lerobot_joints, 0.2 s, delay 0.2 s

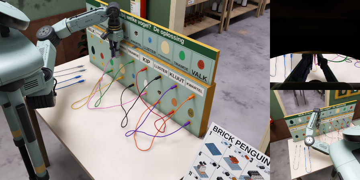R joints -62 108 70 93 -110 -108 -38, 705 105 226, 1 -1 -100, 2 -100 1, 11. Torso joints 608. Base. Camera -58 -990 922, 52 63 -58, 77 -64 0
{"j1.pos": -61.9, "j2.pos": 107.6, "j3.pos": 69.7, "j4.pos": 92.8, "j5.pos": -109.6, "j6.pos": -107.9, "j7.pos": -38.2, "grip.pos": 9, "t1.pos": 607.6, "forward.pos": 0.0, "left.pos": 0.0, "turn_left.pos": 0.0}

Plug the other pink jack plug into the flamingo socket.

{"j1.pos": -60.8, "j2.pos": 107.5, "j3.pos": 70.1, "j4.pos": 91.3, "j5.pos": -107.9, "j6.pos": -107.0, "j7.pos": -37.4, "grip.pos": 0, "t1.pos": 607.6, "forward.pos": 0.1, "left.pos": 0.0, "turn_left.pos": 0.0}
